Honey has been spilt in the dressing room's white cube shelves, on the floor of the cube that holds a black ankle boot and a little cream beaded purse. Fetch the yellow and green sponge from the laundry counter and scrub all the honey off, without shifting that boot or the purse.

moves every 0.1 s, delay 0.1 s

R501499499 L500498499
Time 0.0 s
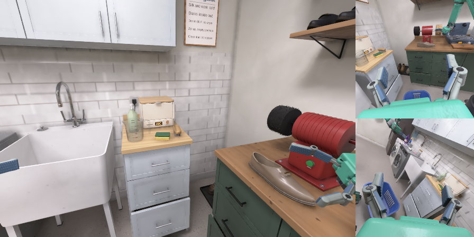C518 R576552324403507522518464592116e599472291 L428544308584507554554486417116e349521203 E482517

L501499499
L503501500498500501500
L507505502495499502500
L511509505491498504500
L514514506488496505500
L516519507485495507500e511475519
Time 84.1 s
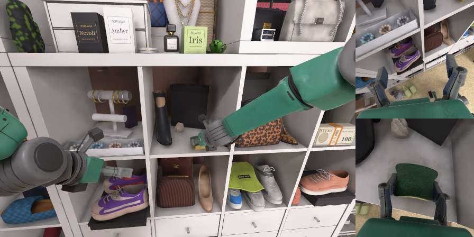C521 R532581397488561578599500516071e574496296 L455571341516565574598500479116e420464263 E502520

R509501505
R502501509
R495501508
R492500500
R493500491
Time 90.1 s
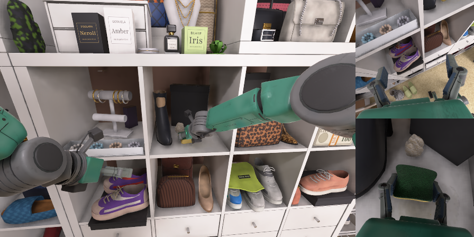C521 R518581412481562577597500524072e565510303 L455571341516565575598500479116e421464263 E502520

R501501488
R507501489e495491495
R510500497
R508501505
R502501508
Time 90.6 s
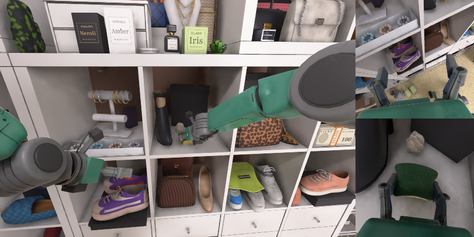C521 R519581409481561577597500524071e563506301 L455571341516565575598500479116e421464263 E502520

R496501507
R493501499
R494500490
R499500487
R506500489
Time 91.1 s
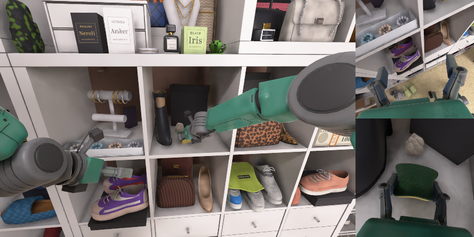C521 R517581411482562577597500524071e562509302 L455571341516565574598500479116e420464263 E502520

R509500497
R508501504
R503501504
R499500500
R500493499
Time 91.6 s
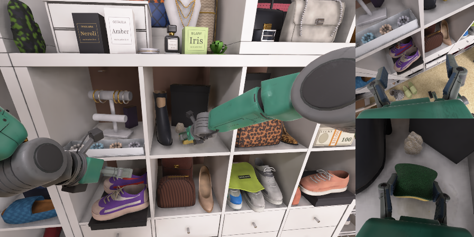C521 R519581411481562577597500524072e564508302 L455571341516565575598500479116e421464263 E502520

R505488502500501500500
R516489507501503501500
R526495510501504501500
R530498512500505500500
R528499512500505500500
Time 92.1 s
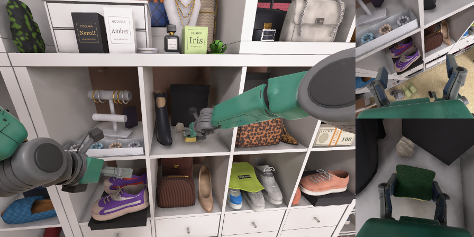C521 R525578414484561577598500520071e568508302 L455571341516565574598500479116e421464263 E502520

R519505508
R508510503
R502508504
R500503506
R497502500500501500500
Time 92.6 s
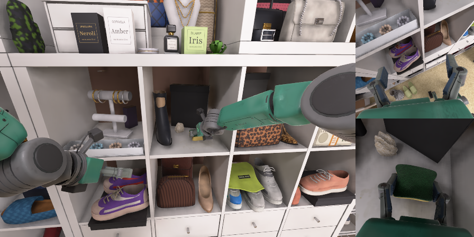C521 R532581419487561578599500516072e572514305 L455571341516565575598500479116e420464263 E502520

R496502492
R500501487
R506501488e498491495
R508500496e503501500
R507500504
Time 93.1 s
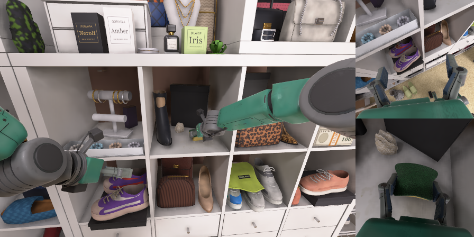C521 R533581416488561578599500515071e570510303 L455571341516565574598500479116e420464263 E502520

R502501508
R496501507
R492501499
R493501491
R498500487
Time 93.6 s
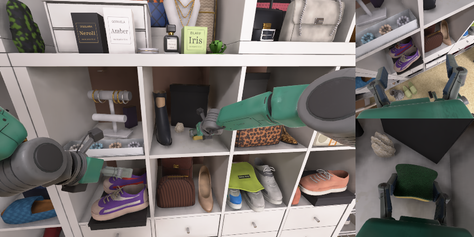C521 R532581419488561578599500515072e571514305 L455571341516565574598500479116e420464263 E502520

R505500488
R508500496
R508501504
R503501504
R498500500
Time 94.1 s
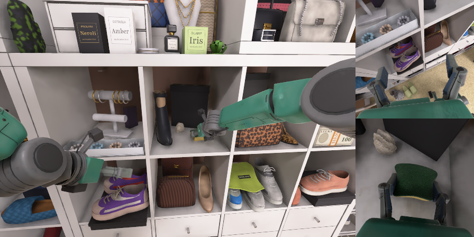C521 R534581418488561578599500515071e571512304 L455571341516565575598500479116e421464263 E502520

R497496497
R498491495
R500484489
R501479481501500500500
R503480473502500500500
